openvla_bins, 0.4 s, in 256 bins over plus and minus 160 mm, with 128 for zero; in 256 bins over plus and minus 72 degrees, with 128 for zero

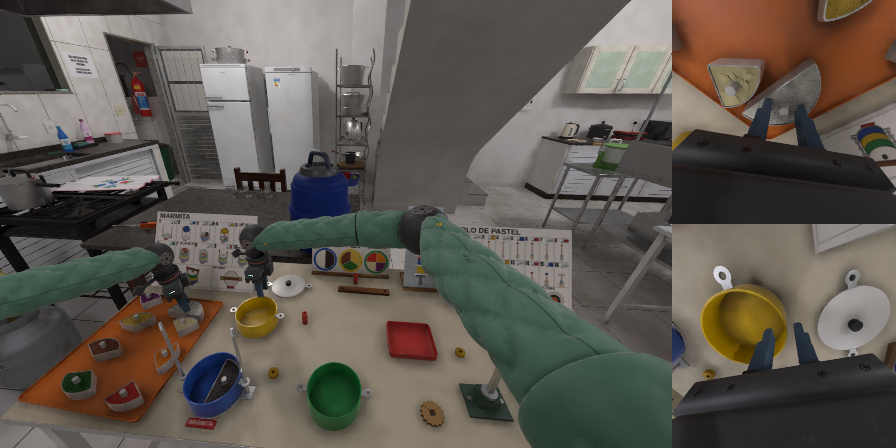R -256 230 882, -1 89 45, 14 -45 88, 28. L -517 277 873, 12 85 51, -50 -39 77, 32. Base. Camera 697, 1 -89 -46

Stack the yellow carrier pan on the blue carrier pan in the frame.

128 128 128 128 128 128 64 128 129 128 128 128 128 1 128 128 128
